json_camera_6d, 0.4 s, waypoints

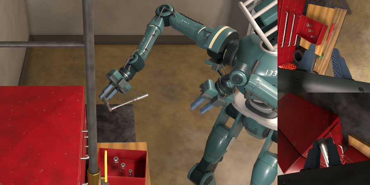R -151 22 1978, -67 72 -18, 58 66 48, 15. L 210 53 1622, -56 53 63, 83 35 44, 34. Camera 1426, 4 -76 -65
{"right": {"position": [-0.151, 0.022, 1.978], "rotation": [-0.465, -0.211, 0.860, 0.582, 0.659, 0.476], "gripper": 0.015}, "left": {"position": [0.210, 0.053, 1.622], "rotation": [-0.013, -0.771, 0.637, 0.828, 0.348, 0.439], "gripper": 0.034}}

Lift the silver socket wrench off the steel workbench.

{"right": {"position": [-0.068, 0.071, 1.886], "rotation": [-0.470, 0.162, 0.867, 0.822, 0.437, 0.364], "gripper": 0.000}, "left": {"position": [0.206, 0.052, 1.604], "rotation": [-0.139, -0.809, 0.572, 0.752, 0.290, 0.592], "gripper": 0.034}}
